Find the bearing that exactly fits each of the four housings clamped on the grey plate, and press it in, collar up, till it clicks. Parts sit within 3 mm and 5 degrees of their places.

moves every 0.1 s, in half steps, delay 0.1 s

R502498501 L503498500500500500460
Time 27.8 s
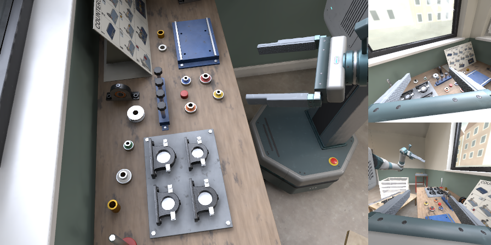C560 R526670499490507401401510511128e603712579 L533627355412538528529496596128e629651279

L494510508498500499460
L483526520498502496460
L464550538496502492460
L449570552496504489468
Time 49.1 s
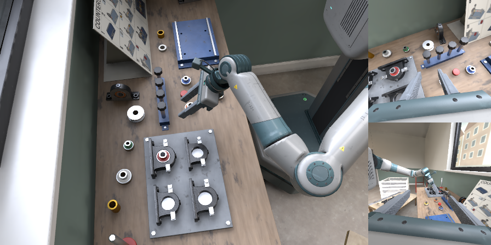C560 R526670499490507401401510511128e603712579 L491712394444582509516501599054e569672315

L506502626500520500500e443518577
L502508626500520500500
L500516624502520501500
L500530617502520501500
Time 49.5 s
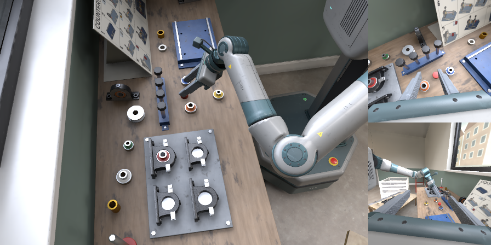C560 R526671499490507401401510511128e603712579 L491714419446582516529500596054e559674329

L504540605502518501500
L506546579500516500500
L508540553502512501500
L507528528
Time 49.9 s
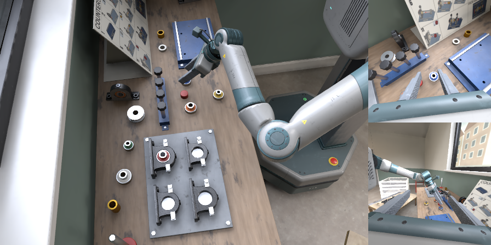C560 R526671499490507401401510511128e603712579 L492721432447582521537501593054e555679339

hold
hold
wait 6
L502498497
hold
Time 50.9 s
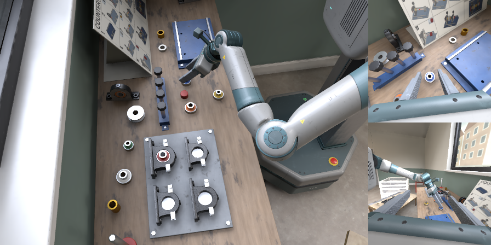C560 R526671499490507401401510511128e603712579 L492723433447582522538500593054e556680340

hold
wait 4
L498510499
L494522498
L496528499
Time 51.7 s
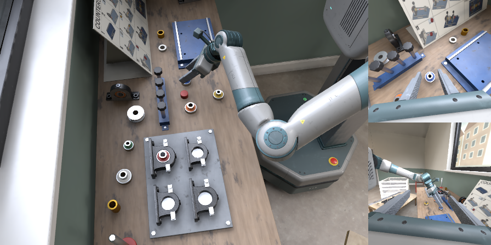C560 R526670499490507401401510511128e603712579 L492724433447582522538500593054e556681340

L497522500
L500512500
L501504498
hold
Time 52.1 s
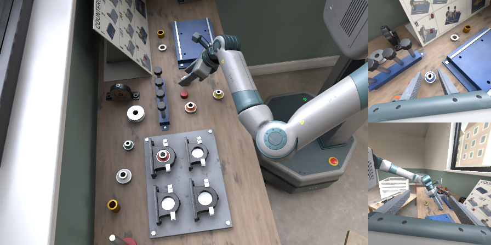C560 R526671499490507401401510511128e603712579 L491727433447582522538500593054e557682340

L501498498500500500460
L501498498500500500460
L501498498500500500464
hold
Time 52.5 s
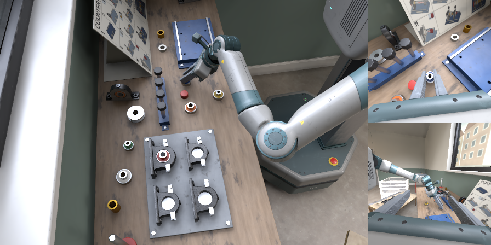C560 R526671499490507401401510511128e603712579 L491728433447582522538500593020e557682340

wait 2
L503472500
L504446495
L506418472500492500500e490462487
L512410444500482500500e497462473
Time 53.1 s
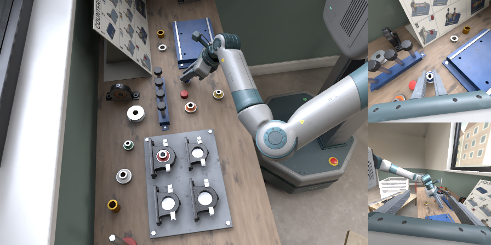C560 R526671499490507401401510511128e603712579 L491722433447582521538500593020e555679339

L516422408500472500500
L523446382500468500500
L523472365500466500500
L525490362500468500500
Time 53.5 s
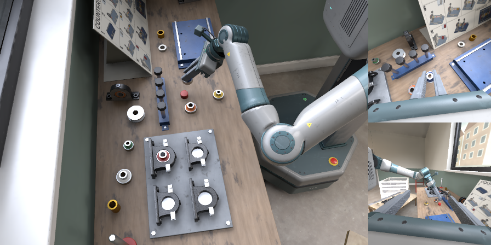C560 R526671499490507401401510510128e603712579 L494710417444582513522500597020e560674328

L526500360500468500500
L526506360500468500500
L525506362500468500500
L524508371500468500500
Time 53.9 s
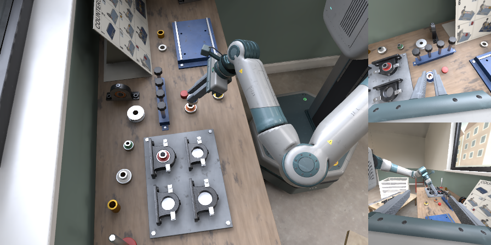C560 R526670499490507401401510511128e603712579 L498711390443582501501499600020e571673313

L521506391498474499500
L518504419498480499500
L510502453
L505500479
